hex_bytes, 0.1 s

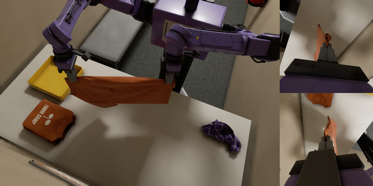R -268 680 452, 0 98 -17, 1 17 98, 6. L 140 679 446, 0 98 -18, -2 -18 -98, 5. Base. Camera 1093, 2 87 49, 100 -2 0

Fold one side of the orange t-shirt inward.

800800800800800800F4E805806805800800800F6C7F88007FA
